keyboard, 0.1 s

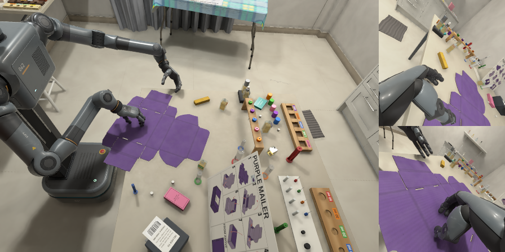R -237 923 712, 3 100 -2, 99 -2 13, 35, tips 16 24 122, 26 74 124, 6 78 124, -16 84 121. L -54 874 946, -10 23 -97, -90 -43 -1, 81, tips 17 2 124, 28 -95 125, 6 -96 124, -17 -96 121. Base. Camera 941, 5 80 60, 100 -6 0

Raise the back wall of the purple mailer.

R> z8 thumb 0 -3 0 index 0 1 0
